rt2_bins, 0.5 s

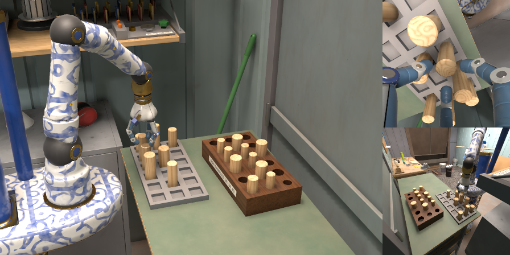R 353 154 134, 0 0 -100, -43 90 0, 43, tips 0 -30 147, 25 15 147, -26 15 147. Base. Camera -35 -1300 989, 32 82 -48, 93 -36 0

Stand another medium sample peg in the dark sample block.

0 129 129 98 128 128 128 201 128 133 128 123 125 128 133 125 128 128 128 128
